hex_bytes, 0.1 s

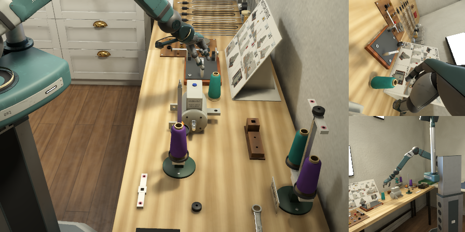R 110 668 1221, 46 87 -17, 36 -1 93, 34, tips 15 13 125, 15 81 125, 6 43 74. Base. Camera 848, 0 60 80, 100 0 0

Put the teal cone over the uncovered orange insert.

8188B5892802827804A45800800800800800800800800800800800800
